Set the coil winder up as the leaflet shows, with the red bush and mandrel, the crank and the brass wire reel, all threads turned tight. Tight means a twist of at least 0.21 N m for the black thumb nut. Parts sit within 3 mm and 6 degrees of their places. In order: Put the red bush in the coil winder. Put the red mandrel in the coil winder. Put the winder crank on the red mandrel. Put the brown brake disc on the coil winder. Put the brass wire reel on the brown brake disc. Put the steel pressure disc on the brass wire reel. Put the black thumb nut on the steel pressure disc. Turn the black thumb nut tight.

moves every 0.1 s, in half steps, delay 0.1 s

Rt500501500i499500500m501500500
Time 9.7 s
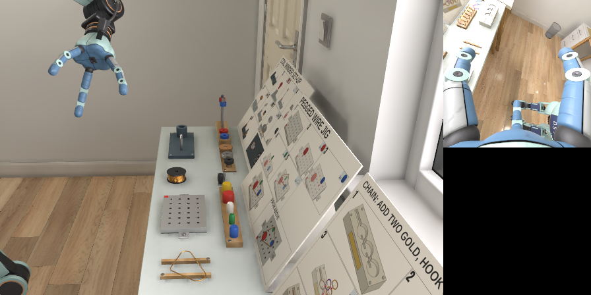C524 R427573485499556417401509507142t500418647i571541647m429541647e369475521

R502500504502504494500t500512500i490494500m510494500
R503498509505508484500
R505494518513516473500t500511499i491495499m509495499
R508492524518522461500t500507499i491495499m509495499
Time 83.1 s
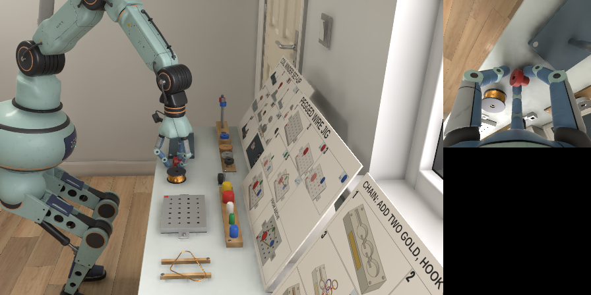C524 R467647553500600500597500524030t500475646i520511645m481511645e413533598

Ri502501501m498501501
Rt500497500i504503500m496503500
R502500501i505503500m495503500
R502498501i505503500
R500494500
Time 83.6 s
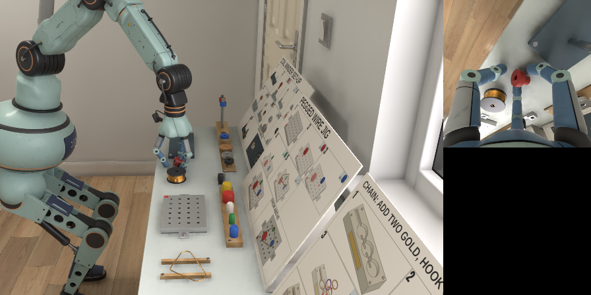C524 R467647553500600500597500524042t500471646i525515646m475515646e413533598

R500490500i500499500m501500500
R500490500i499499500
R500490500
R500488500m501499500
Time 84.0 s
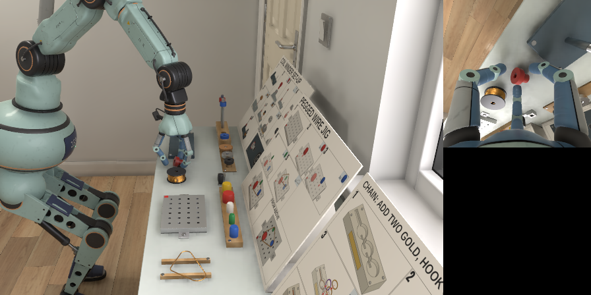C524 R468645553500600500597500524045t500470646i527515646m473516647e413532599

R500484500i499500500
R500482500
R500482500
R500480500
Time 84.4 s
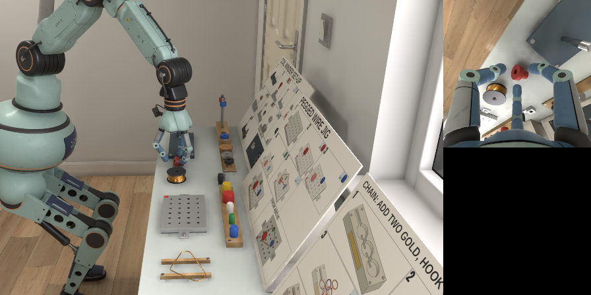C524 R468642553500600500597500524044t500470646i526515646m474515646e412531599

R500478500503508499500
R498478499508520495500
R498478499514538490500
R498478496520556487500
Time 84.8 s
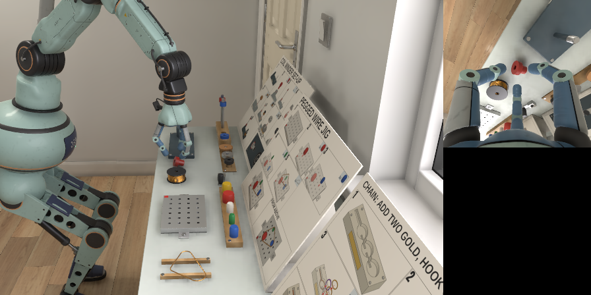C524 R468637553502600502598498518044t500470646i526515646m474515646e410529600

R498478496528568487500
R495478497535576487500
R491480496538578489500
R484484495540578490500
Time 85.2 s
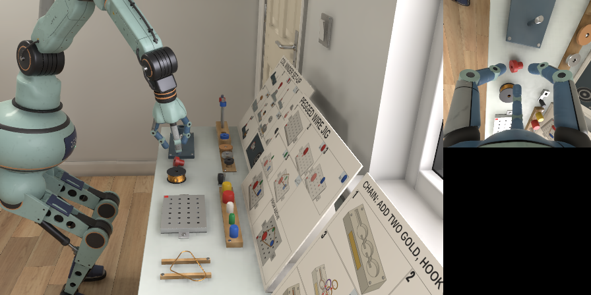C524 R467632553516597517594490468043t500470646i526515646m474515646e405527596

R480488494543578492500
R478492493547578494500
R476496494550578497500
R476502494552576498500
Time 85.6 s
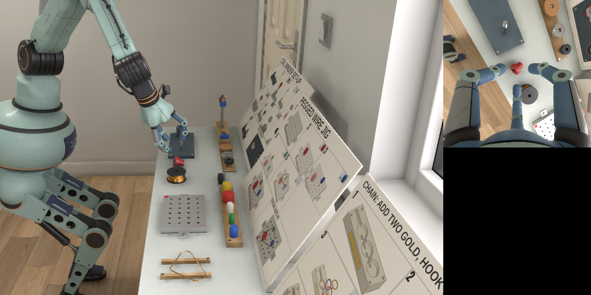C524 R464629552536588531559504420043t500470646i526515646m474515646e400525591

R476508494554576497500
R482514495555572500500
R485520497559572500500
R491522499559570500500
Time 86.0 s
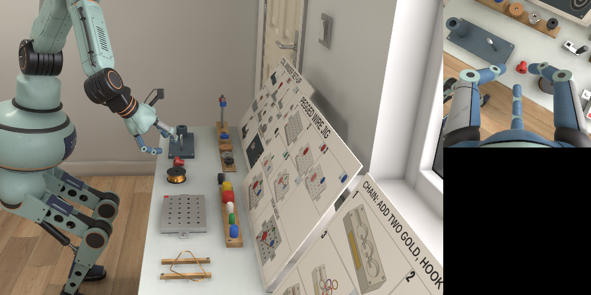C524 R460630551558573537508539408043t500470646i526515646m474515646e396526586

R496522500559566500500
R498522503560564499500
R496520502558560499500
R497516501556558498500
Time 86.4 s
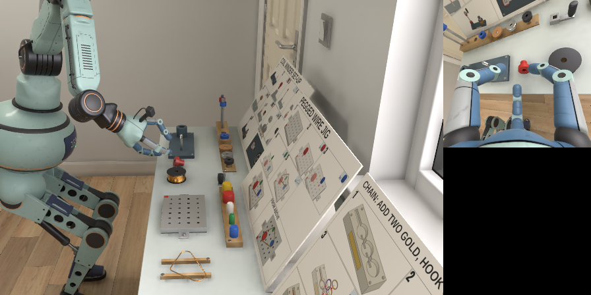C524 R459634551576557532469575442043t500470646i526515646m474515646e395529581

R499514502546546499500
R499514502536534500500
R499510502522520500500
R500508500
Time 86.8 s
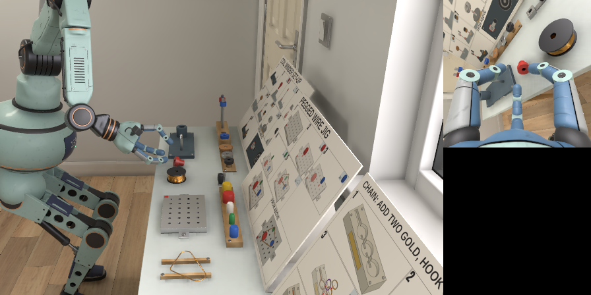C524 R459637551586546521456589485043t500470646i526515646m474515646e395532578

R500506500500502500500
R500504500
hold
R500502500
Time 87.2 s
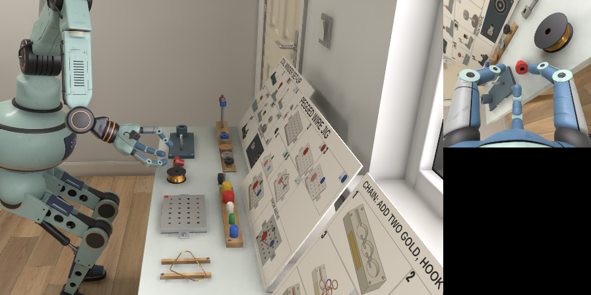C524 R459639551587545519456589490043t500470646i526515646m474515646e396533578

hold
hold
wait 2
R506504502
R509508504
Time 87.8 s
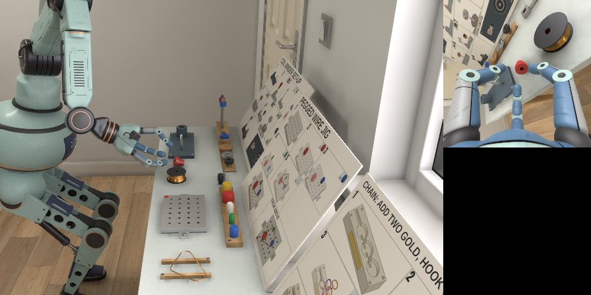C524 R459639551587545519456589490043t500470646i526515646m474515646e396533578

R516514505
R518516505
R518514505
R517510504
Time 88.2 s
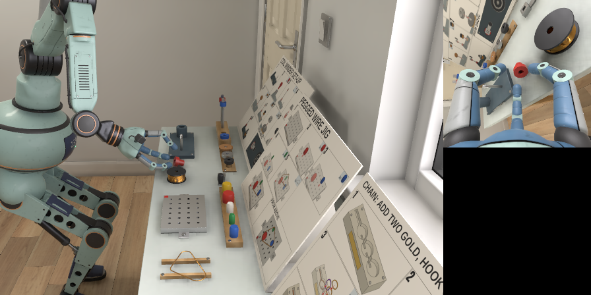C524 R462642552587545520456589490043t500470646i526515646m474515646e398535577

R517508504
R514508504
R512508503
R511506502
